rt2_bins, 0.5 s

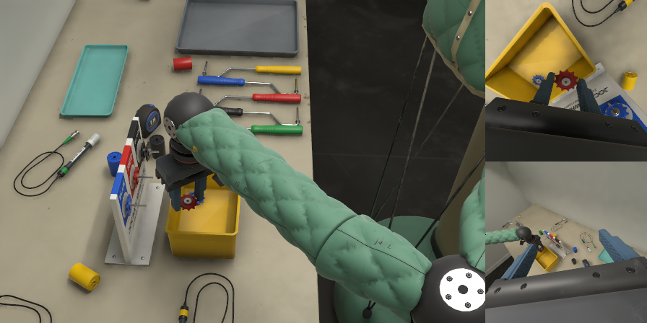R 622 -269 1368, 74 53 -40, 57 -82 -3, 110. L 736 159 930, 8 -3 -100, 92 38 6, 40. Camera 782 883 1762, -15 -69 -71, -98 21 0

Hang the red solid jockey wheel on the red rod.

0 128 128 128 128 128 128 0 130 125 135 132 105 59 185
